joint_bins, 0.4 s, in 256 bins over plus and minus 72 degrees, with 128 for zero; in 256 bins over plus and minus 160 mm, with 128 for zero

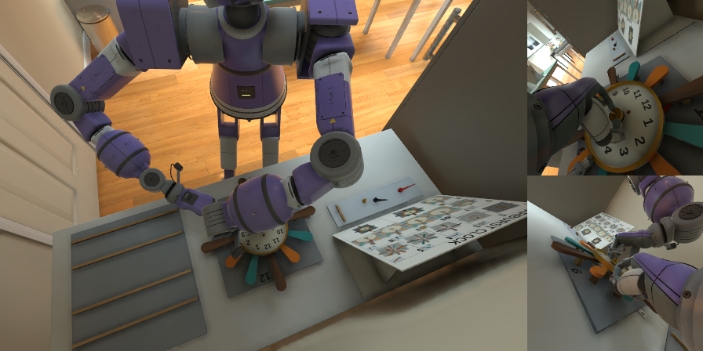R joints 40 62 -64 113 142 -12 -102, 356 -85 18, 22 48 -85, 35 77 52, 0, tips 33 78 95, 29 110 122, 5 40 64, -10 37 58. L joints 105 5 -116 82 98 -98 -163, 397 46 40, -2 0 -100, 51 -86 -1, 12, tips 19 -28 107, 18 -64 108, 6 -45 62, -10 -43 55. Torso joints 459. Base. Camera 625 34 785, -48 3 -88, 0 100 3

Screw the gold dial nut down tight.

128 128 128 128 128 128 128 0 128 128 128 128 127 128 128 128 128 128 128 128 128 128 128 128 128 128 128 41 127 139 132 126 117 132 128 128 128 128 128 128 128 128 128 128
